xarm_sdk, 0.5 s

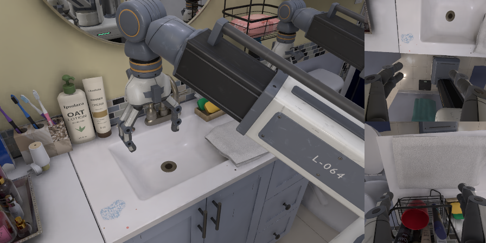R 639 -193 179, 0 0 -100, 0 100 0, 126, tips 0 -75 146, 12 74 147, -12 74 147. L 491 391 269, 0 0 -100, 0 -100 0, 93, tips 0 58 146, 12 -53 147, -12 -53 147. Camera 60 578 630, 70 -43 -58, -53 -85 -1
right.set_servo_cartesian([639.1, -192.9, 178.7, 179.9, 0.0, 180.0])
right.set_gripper_position(850)
right.move_thumb(0.0, -74.9, 145.6)
right.move_index(11.5, 73.6, 146.7)
right.move_middle(-11.5, 73.6, 146.7)
left.set_servo_cartesian([490.6, 390.7, 268.6, -179.8, 0.2, 0.0])
left.set_gripper_position(629)
left.move_thumb(0.0, 57.6, 146.0)
left.move_index(11.5, -52.9, 146.9)
left.move_middle(-11.5, -52.9, 146.9)

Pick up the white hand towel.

right.set_servo_cartesian([615.6, -305.5, 179.2, 180.0, -0.1, 180.0])
left.set_servo_cartesian([517.8, 262.2, 238.3, -180.0, 0.0, 0.0])
left.set_gripper_position(510)
left.move_thumb(0.0, 50.3, 146.0)
left.move_index(11.5, -42.8, 146.9)
left.move_middle(-11.5, -42.8, 146.9)
